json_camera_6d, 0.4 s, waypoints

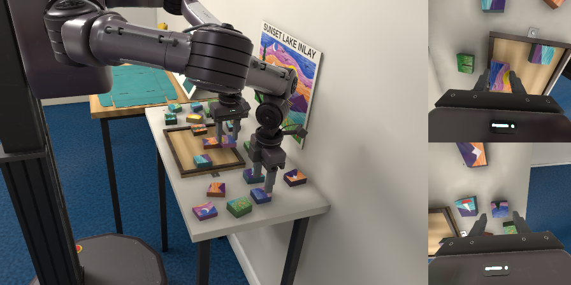R 130 103 948, -4 85 53, 33 51 -79, 58. L 41 -17 1121, -4 85 53, -93 16 -33, 44. Base. Camera 1445, 4 -85 -53
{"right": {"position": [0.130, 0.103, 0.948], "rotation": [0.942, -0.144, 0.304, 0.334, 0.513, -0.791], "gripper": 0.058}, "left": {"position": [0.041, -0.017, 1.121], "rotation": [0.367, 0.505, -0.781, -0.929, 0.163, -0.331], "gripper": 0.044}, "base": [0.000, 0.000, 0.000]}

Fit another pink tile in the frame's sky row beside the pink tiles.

{"right": {"position": [0.130, 0.114, 0.954], "rotation": [0.941, -0.146, 0.305, 0.335, 0.514, -0.790], "gripper": 0.058}, "left": {"position": [0.039, -0.006, 1.127], "rotation": [0.358, 0.508, -0.783, -0.933, 0.158, -0.325], "gripper": 0.034}, "base": [0.000, 0.000, 0.001]}
